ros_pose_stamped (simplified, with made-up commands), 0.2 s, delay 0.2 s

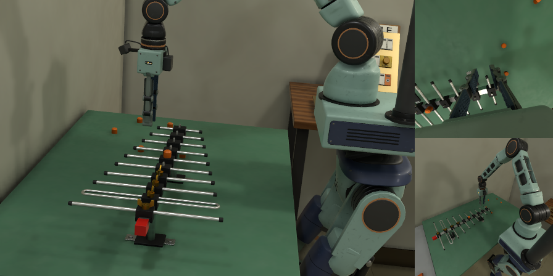R 531 -42 139, 0 0 -100, -4 -100 0, 34. Base. Camera 275 1578 658, 6 -94 -33, -99 -9 8
pose: {position: {x: 0.5312, y: -0.0423, z: 0.1386}, orientation: {x: 1.000, y: -0.019, z: 0.002, w: 0.001}}
gripper: {position: 0.0340}
base: {forward: 0.0000, left: 0.0000, turn_left: 0.000}

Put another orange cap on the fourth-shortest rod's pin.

pose: {position: {x: 0.5608, y: -0.1215, z: 0.0841}, orientation: {x: 1.000, y: -0.014, z: 0.001, w: 0.004}}
